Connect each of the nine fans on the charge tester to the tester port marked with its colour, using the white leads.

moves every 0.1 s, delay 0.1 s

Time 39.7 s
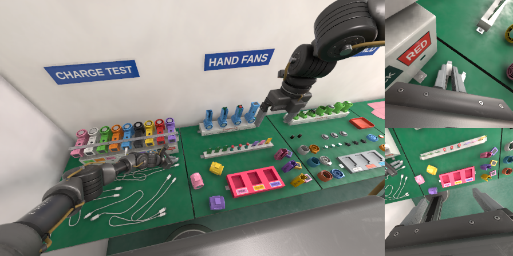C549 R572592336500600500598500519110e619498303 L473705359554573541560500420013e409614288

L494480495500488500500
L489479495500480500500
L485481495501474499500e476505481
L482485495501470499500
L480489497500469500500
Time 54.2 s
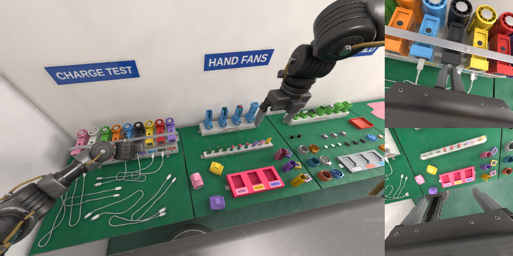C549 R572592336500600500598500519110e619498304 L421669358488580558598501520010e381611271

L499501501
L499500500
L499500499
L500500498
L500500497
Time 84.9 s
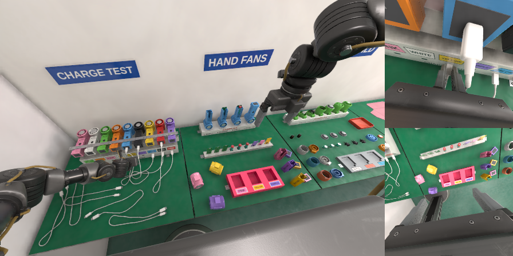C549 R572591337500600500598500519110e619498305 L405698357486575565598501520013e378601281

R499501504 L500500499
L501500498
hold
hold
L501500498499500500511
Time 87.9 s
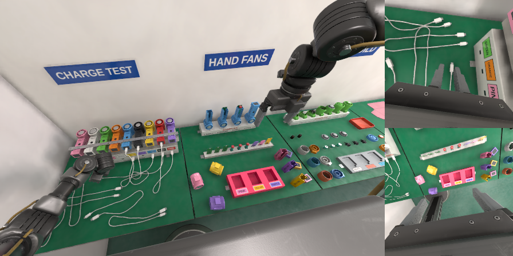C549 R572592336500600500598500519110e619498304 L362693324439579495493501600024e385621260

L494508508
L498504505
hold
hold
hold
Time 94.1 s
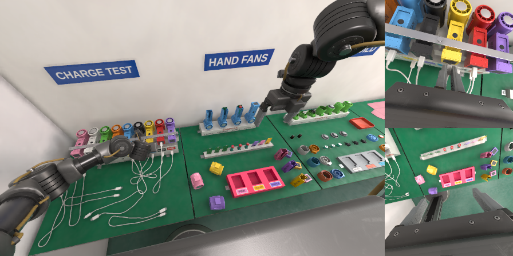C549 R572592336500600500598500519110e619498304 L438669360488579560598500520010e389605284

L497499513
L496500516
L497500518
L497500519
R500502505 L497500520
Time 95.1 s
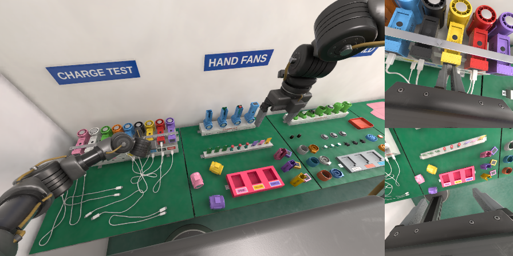C549 R572591337500600501598500519110e619498305 L437669363488580558598501519010e390605287

R499502506 L500500502
L501499499
L501499499
hold
R500500499 L501499499
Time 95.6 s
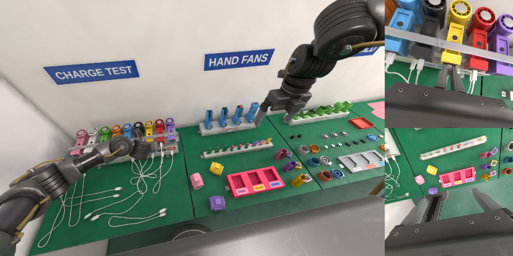C550 R572592336500600500598500519110e620498303 L438669361487579560598500520010e389605284

hold
hold
L501499498500500500517
hold
hold
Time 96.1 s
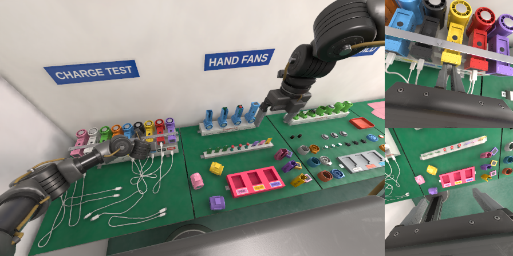C550 R572592336500600500598500519110e619498303 L438669361487579560598500520015e389605284

hold
L499499498
L500498494e497499499
L500496486500502500500e492499495
L499493476500505500500e484499488
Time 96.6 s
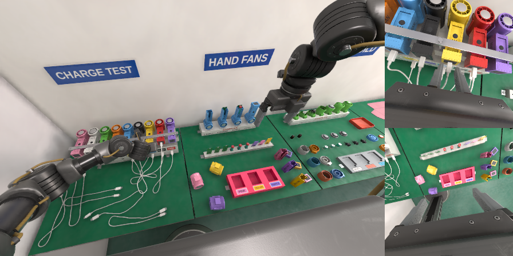C550 R572592336500600500598500519110e619498303 L438668359488579560598500520027e388605283

L494494467499511500500
L488497463499518500500
L481503462499524500500
L477506464499527500500
L473510467498528500500
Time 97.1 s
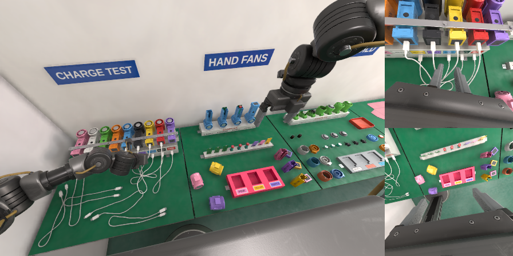C549 R572592336500600500598500519110e619498304 L431667340508580560599501486027e368599267

L473512471499528500500
L472514473499529500500
L470515475499529500500
L469517477499528500500e484482483
L469519479499528500500
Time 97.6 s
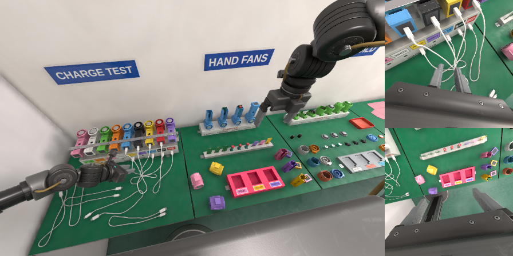C549 R572592336500600500598500519110e619498304 L416675326535581547579501439027e354589252

L469521480499529500500
L470522480499529501500
L470523482499528501500
L472524484499527501500
L476524486499524501500
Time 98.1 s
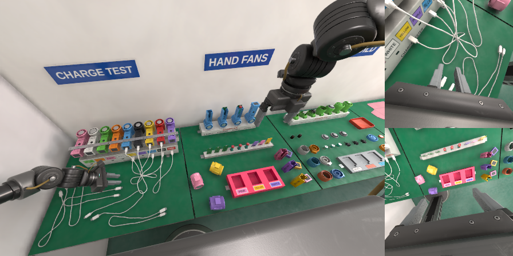C549 R572592336500600500598500519110e619498304 L402685317551582525544500410027e353586252

L480523490499519501500
L486520493500513501500
L493515496
L497510497
hold
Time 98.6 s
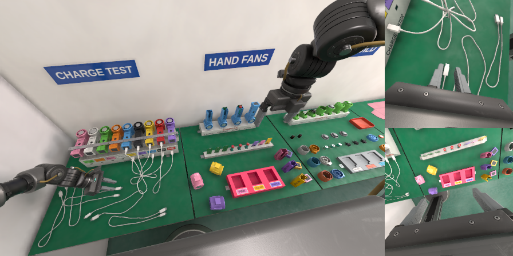C550 R572592336500600500598500519110e619498303 L394695312555583512520500402027e359590260

L500501500500500500500
hold
hold
L500505501
L500511502
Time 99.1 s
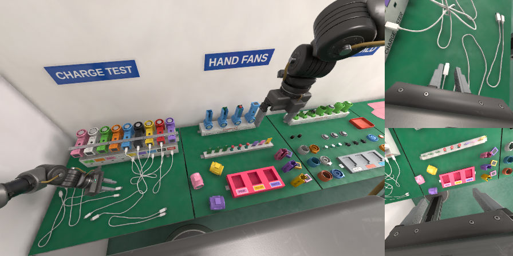C549 R572592336500600500598500519110e619498303 L394697312555583512520500402027e359591261

L500516502
L500518501500501501500
L500517500
L500514501
L500510500
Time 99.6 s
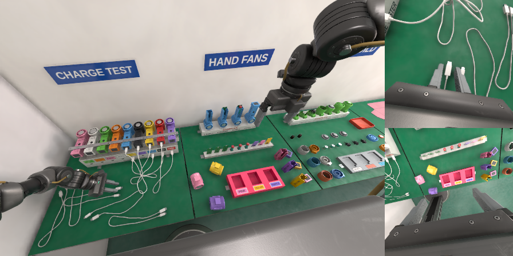C549 R572592336500600500598500519110e619498303 L394704313555583511519500402027e364596264

L500506499
hold
hold
L500500500499500500473
hold
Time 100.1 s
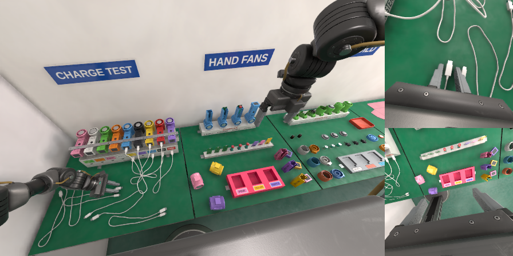C549 R572592336500600500598500519110e619498304 L394707313555583511519500402027e366598265

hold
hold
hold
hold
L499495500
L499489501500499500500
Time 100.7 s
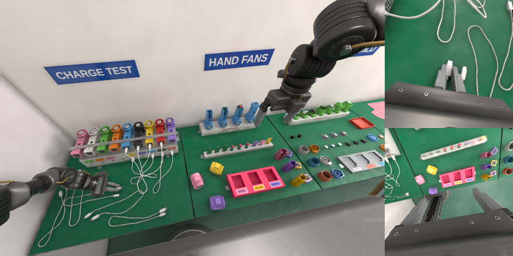C549 R572592336500600500598500519110e619498304 L394706313555583510519499402013e366598265

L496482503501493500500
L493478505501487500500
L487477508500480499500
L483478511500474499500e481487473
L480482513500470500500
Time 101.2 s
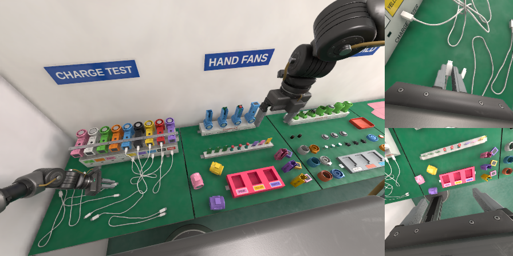C549 R572592336500600500598500519110e619498304 L390697316551583522541500409014e359593257

L478486515500468500500
L478491516501468500500
L476494517501468500500
L476497518501468500500
L476499519500468500500
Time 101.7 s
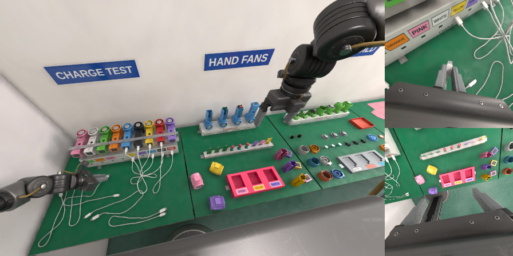C549 R572592336500600500598500519110e619498304 L378691324531583547584500445013e353591245

L476501520500467500500
L476503521500468500500
L477506521500469501500e509511510
L479509521500471501500e512513515
L482511521501476501500e515515517
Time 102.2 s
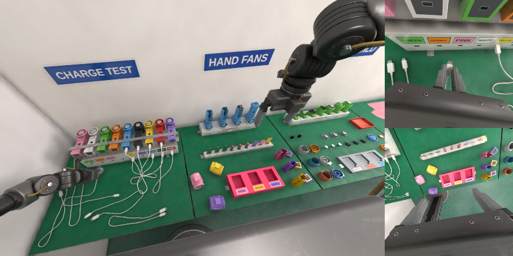C549 R572592336500600500598500519110e619498304 L364693336497583556600500504013e357597247

L486512519501483500500
L491511515500491500500
L495508510
L499504505
hold
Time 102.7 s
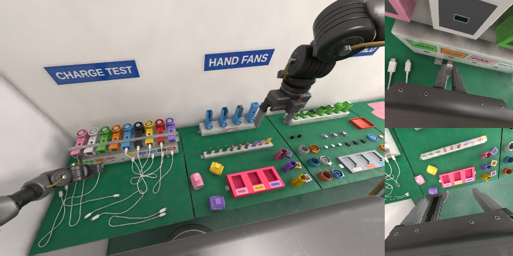C550 R572592336500600500598500519110e619498303 L360698342488583555598500521013e363602253

hold
L500500500
hold
hold
L500499503
L500500505
